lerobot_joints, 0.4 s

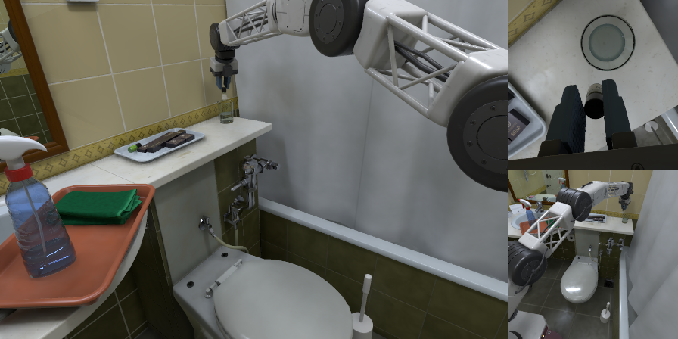R joints -65 57 3 39 0 61 1, 574 1163 1013, 15 31 -94, 90 -44 0, 19. Camera -345 309 1240, 71 55 -44, 60 -80 -4
{"j1.pos": -64.6, "j2.pos": 56.6, "j3.pos": 3.4, "j4.pos": 38.7, "j5.pos": -0.3, "j6.pos": 61.2, "j7.pos": 0.9, "grip.pos": 20}

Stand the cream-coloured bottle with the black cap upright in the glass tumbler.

{"j1.pos": -64.4, "j2.pos": 58.0, "j3.pos": 2.7, "j4.pos": 37.0, "j5.pos": -0.2, "j6.pos": 62.0, "j7.pos": 0.7, "grip.pos": 15}
